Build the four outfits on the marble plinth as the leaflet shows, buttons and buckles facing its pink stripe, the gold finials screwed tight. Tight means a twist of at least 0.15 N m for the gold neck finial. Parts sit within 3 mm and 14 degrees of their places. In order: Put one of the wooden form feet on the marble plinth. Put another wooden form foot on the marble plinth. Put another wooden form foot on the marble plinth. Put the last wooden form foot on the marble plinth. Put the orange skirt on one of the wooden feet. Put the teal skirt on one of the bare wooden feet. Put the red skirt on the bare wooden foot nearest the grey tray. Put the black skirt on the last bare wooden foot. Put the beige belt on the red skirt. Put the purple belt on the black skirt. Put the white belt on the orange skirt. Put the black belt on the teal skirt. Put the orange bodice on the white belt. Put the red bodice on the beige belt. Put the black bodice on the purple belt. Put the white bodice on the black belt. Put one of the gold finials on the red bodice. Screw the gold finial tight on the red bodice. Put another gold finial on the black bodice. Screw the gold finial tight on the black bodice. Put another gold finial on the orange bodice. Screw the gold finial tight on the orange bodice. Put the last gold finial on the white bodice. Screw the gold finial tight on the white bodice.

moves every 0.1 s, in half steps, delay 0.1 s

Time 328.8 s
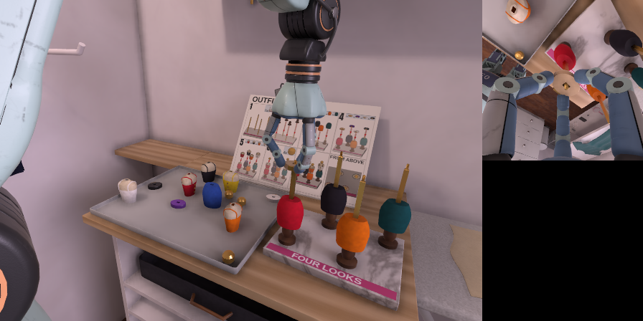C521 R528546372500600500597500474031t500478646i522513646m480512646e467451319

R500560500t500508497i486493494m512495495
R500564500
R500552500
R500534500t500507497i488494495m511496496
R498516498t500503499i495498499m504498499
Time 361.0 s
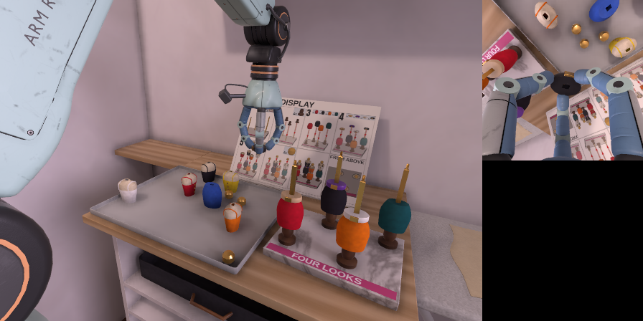C521 R516547402500600500508500600031t500479646i522513646m480512646e469457334

R578480466500464498500
R576480466500466498500
R576480464498464500500
R578480462498464500500
R578482464500464498500
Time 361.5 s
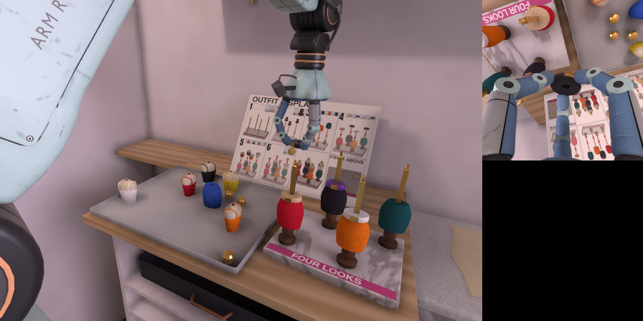C521 R537541392499600500474500597031t500479646i522513646m480512646e477459332

R578484464500464498500
R580484464500464500500
R586486461500466500500
R593486457500468500500
R595490457500476500500
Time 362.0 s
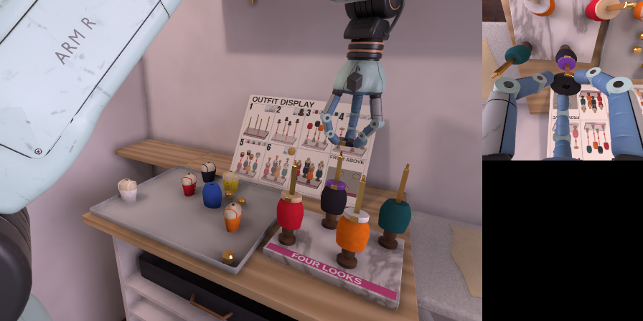C521 R560536382500600500443499582031t500479646i522513646m480512646e490465331

R592496459500482498500
R578504464500488498500
R562514471500494498500
R535524484
R514528493
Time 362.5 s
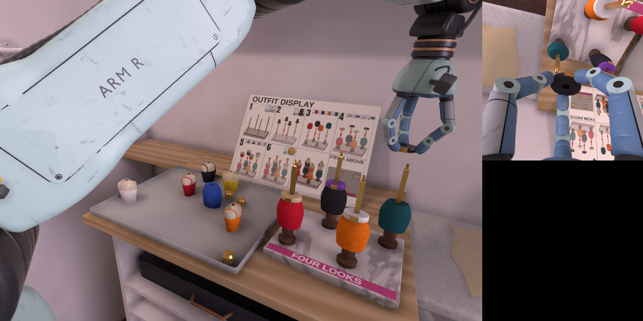C521 R582536371500600501431499572031t500479646i522513646m480512646e506478330

R502518500
hold
Ri485493494
hold
hold
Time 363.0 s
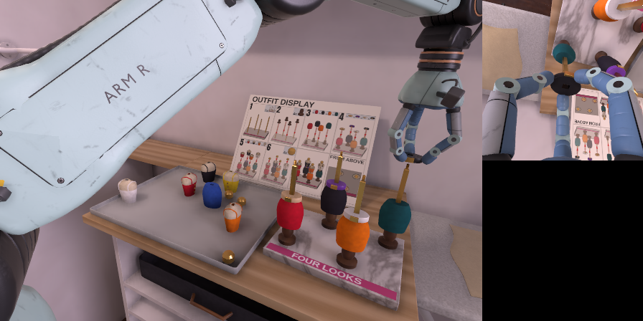C521 R584540370500600501431500573031t500479646i522513646m480512646e507479330

R500504500
R500508500500502500500
R500510500
R500512500
R498512500
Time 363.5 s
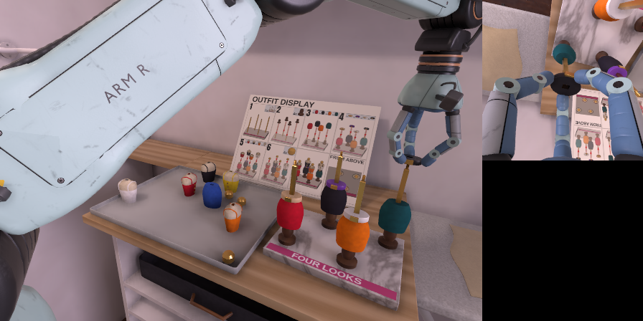C521 R584542370500600501432500573031t500479646i522513646m480512646e507479330

R500512500
R502496500
hold
hold
hold
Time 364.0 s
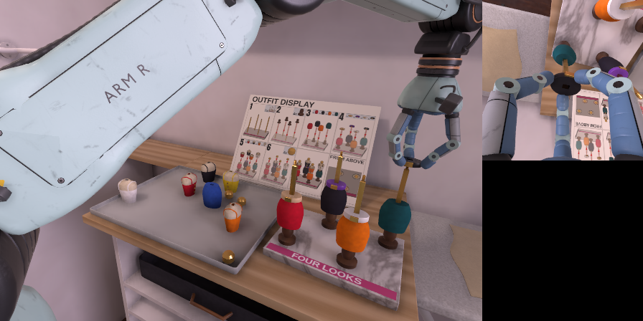C521 R584542370500600501432500573031t500479646i522513646m480512646e507479330

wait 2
R498498500
R498496502
R500498500500498500500
R500500500500494500500
hold
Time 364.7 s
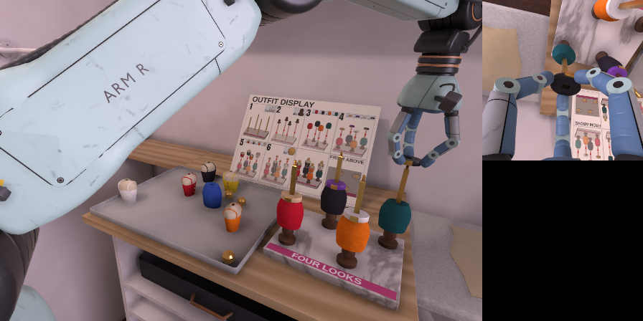C521 R584542370500600501431500573031t500479646i522513646m480512646e507479330

hold
hold
R500504500
R500508500
R500510500
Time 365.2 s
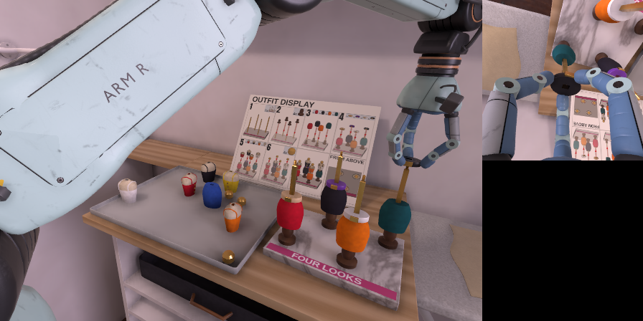C521 R584542370500600501430500571031t500479646i522513646m480512646e506479330

R500510500
R500510500
R500510500
R500510500
R500510500i486492494m514494495
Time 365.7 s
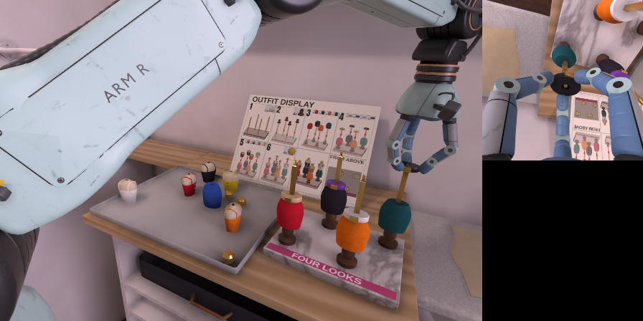C521 R584545370500600500430500571031t500479646i522513646m480512646e507479330

R500500500
hold
hold
hold
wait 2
R500524500
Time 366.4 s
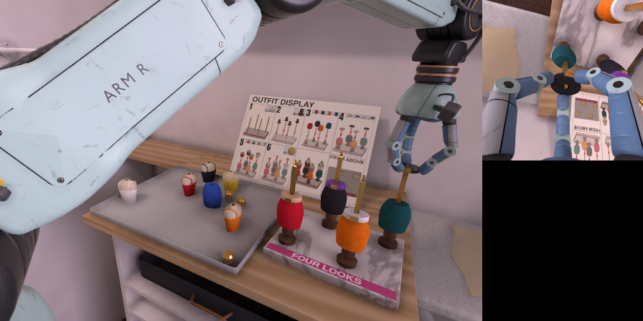C521 R584545370500600501430500571031t500479646i522513646m480512647e506479330

R500552500
R500568502
R500568502
R500552500
R500534500t500507497i489495495m510494495
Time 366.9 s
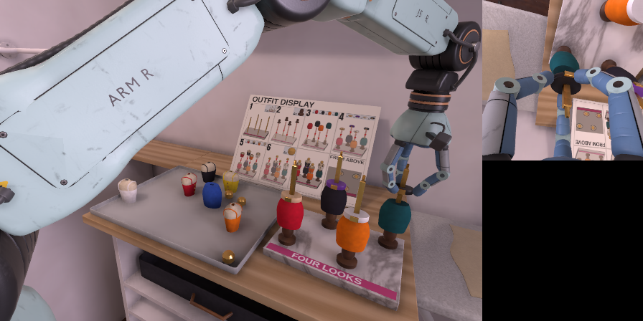C521 R584559370500600500430500571031t500479646i522513646m481512647e508480331

R500518502t500502499i496498499m503498499
Rt500499500i501500500m499501500
Rt500497500i502502500m497502500
R500502500t500496500i504503500m496503500
Rt500490500i507505500m492504500
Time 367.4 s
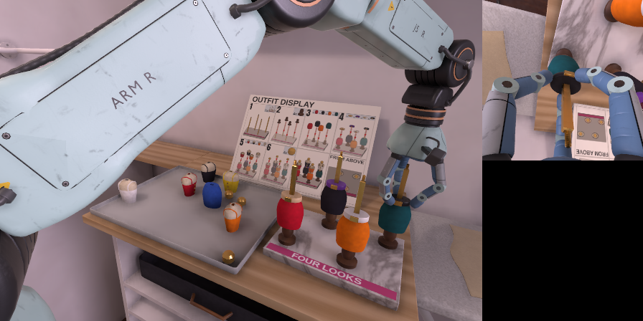C521 R584563370500600501430500571035t500476647i524513646m479513647e508481331

Rt500492500i505503500m494503500
Rt500495500i501501500
hold
hold
R500478500t500496500i503502500m496502500
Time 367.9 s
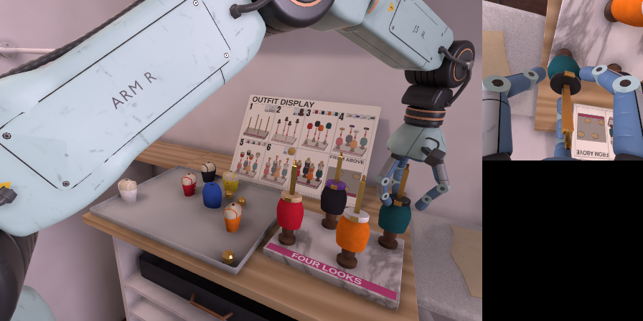C521 R584563370500600501430500571049t500467647i529517646m472517647e508481331

R498452500
R484426501500502500500
R468414504500506500500
R445416511500510500500
R427428514500514502500
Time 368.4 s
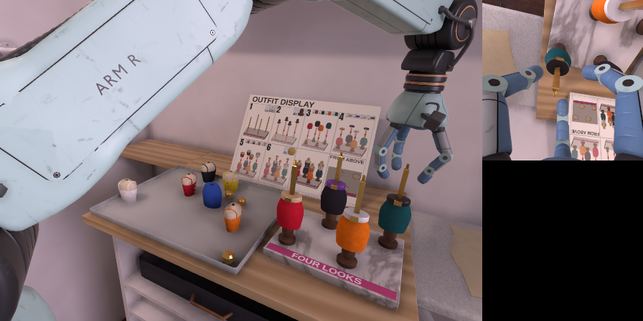C521 R579546371501600501432500574057t500463647i532518646m468518647e504476330

R413444517500518502500
R405458519500520500500
R401470518498520500500
R399482518498520502500
R397494520500520502500
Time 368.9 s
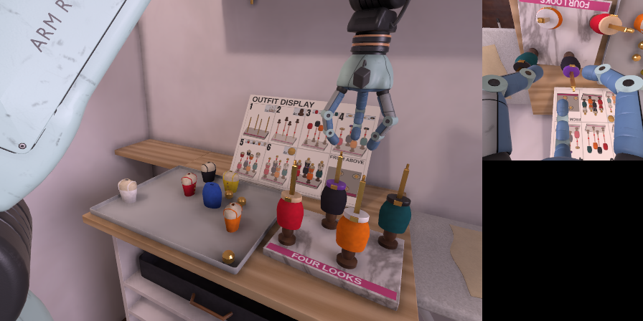C521 R554534376501600500446500584057t500463647i532518646m468518647e484460326

R395504522500520502500
R397514520500520502500
R399522520500520502500
R403534521500520502500
R407544519500520502500
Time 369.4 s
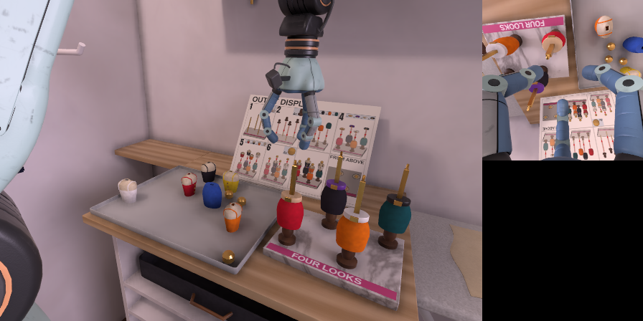C521 R526537382501600500463500593057t500463647i532518646m468518647e467452322

R415556517500520502500
R423568516500520502500
R433580514500518500500
R445586511500516500500
R462588506502512502500
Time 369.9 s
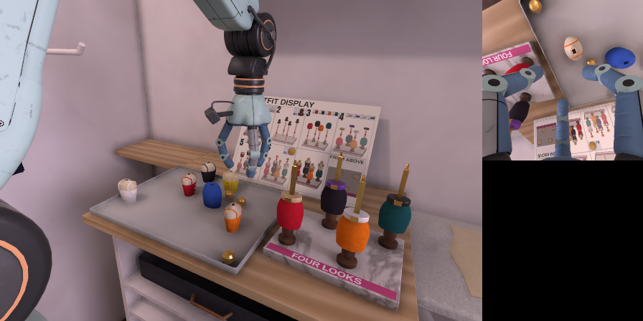C521 R504556386501600500481501598057t500463647i532519646m468518647e461450323

R476584505502508502500
R488566503
R498542502
R500522498
R500506498
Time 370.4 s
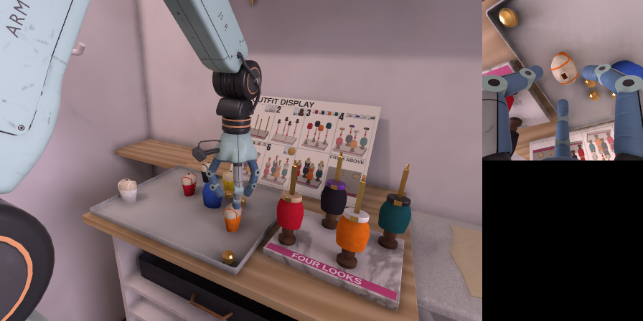C521 R500573387500600500486500599057t500463647i532519646m468518647e464454330

hold
hold
R502524502
R504546502
R502548502t500504499i495497499m505497499
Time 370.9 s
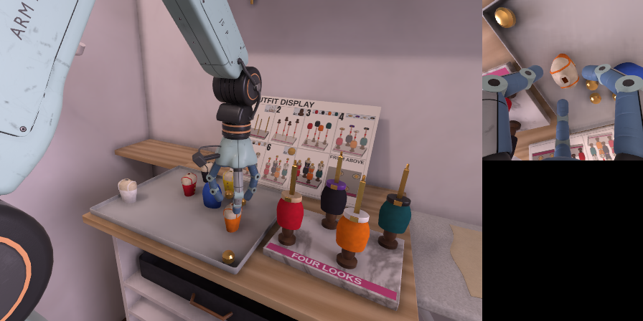C521 R500577387500600500486500599057t500463647i532519646m468518647e464455332

R500536500t500503500i498498500m502498500
R500520500t500505499i494496499m506496499
Rt500499500i501500500m500500501
R500500500t500499500m499501500
Rt500503501i497499501m504498501
Rt500504501i497498501m504498500
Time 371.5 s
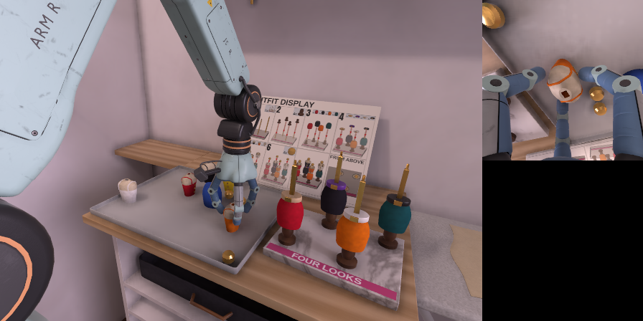C521 R500584387500600500486500599050t500466646i529516646m472516647e467458336

Rt500504500i496498500m505497500
Rt500505500i495497500m505497500
Rt500505500m505497500
Rt500502500i499499500m505497500
Rt500503499i495497498m505497498
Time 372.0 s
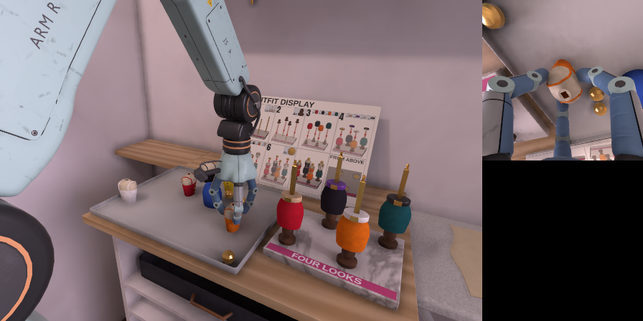C521 R500584387500600500486500599039t500472647i525514647m477513647e467458336

Rt500508497i489494495m510494495
Rt500510496i487493494m512493494
Rm511494495
hold
hold
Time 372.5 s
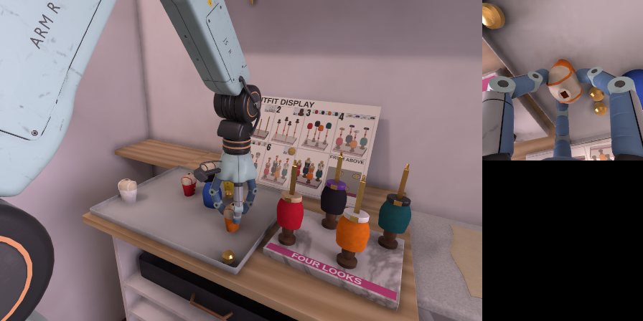C521 R500584387500600500486500599036t500473646i524514646m479512646e467458336

R500476500
R502448500500498500500
R504420496500488500500
R510404493500476500500
R519396489498462500500i488492495m512495495
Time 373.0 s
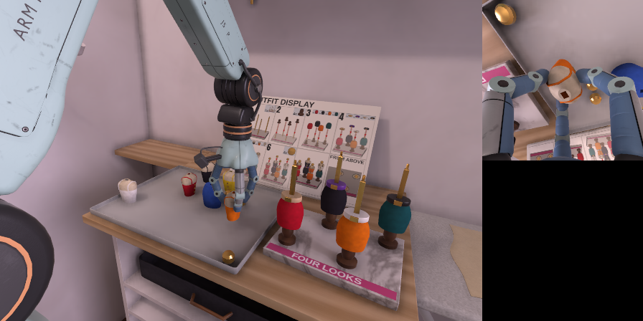C521 R501573387500600501482499598036t500473646i524514646m479512646e464454331

R527394487498450500500t500511496i486491494m514494494
R535398482498444500500t500512495i485490493m515493493
R546404475498442500500t500513495i484490493m516492493
R556412469498442500500
R564422466500444500500
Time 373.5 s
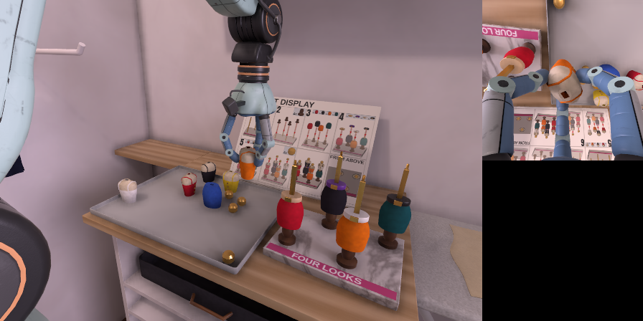C521 R509545382501600500440500580036t500474646i524513646m479512646e459449319

R576432460500442498500
R583444455498442498500
R587460453498442500500
R591474451498444500500
R595486449498448498500
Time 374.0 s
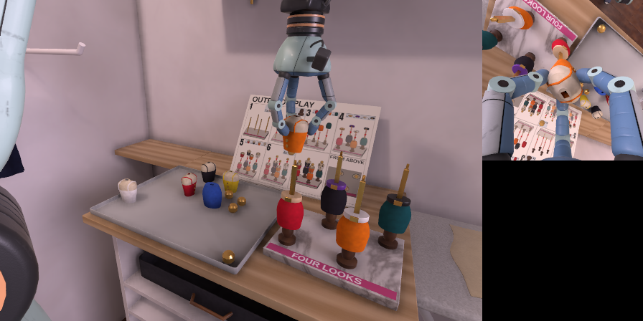C521 R530528371501600500407501537036t500474646i524513646m480512646e464449316

R595498449498452498500
R583512457498468498500
R568522464500482498500
R539528478500492498500
R515528491t500510496i486491494m513495494
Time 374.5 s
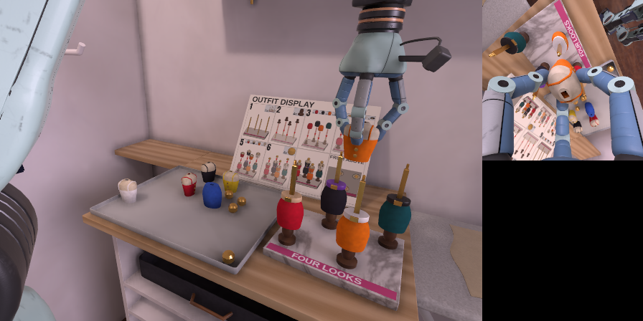C521 R553528358501600500400501502036t500474646i524513646m480511646e476453317

R502518500t500509497i488492495m511496495
Rt500508497m510497496
R500500500
hold
R502500500
